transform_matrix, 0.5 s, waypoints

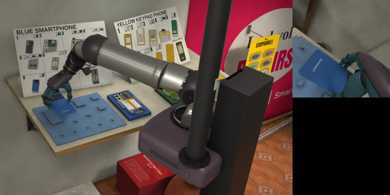R 678 44 65, 0 1 -100, 28 96 1, 73, tips 15 3 124, 24 91 125, 6 91 125, -10 41 61, -21 40 55. Base. Camera -525 971 1042, 53 -66 -53, -75 -66 7
matrix: -0.960 0.281 0.005 0.678 0.281 0.960 0.006 0.044 -0.003 0.007 -1.000 0.065; gripper: 0.073; thumb: 0.015 0.003 0.124; index: 0.024 0.091 0.125; middle: 0.006 0.091 0.125; ring: -0.010 0.041 0.061; little: -0.021 0.040 0.055
base: 0.000 0.000 0.000

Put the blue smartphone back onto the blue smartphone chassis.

matrix: -0.959 0.281 0.032 0.581 0.281 0.960 -0.004 -0.152 -0.032 0.005 -0.999 0.070; gripper: 0.059; thumb: 0.015 0.007 0.125; index: 0.024 0.088 0.125; middle: 0.006 0.088 0.125
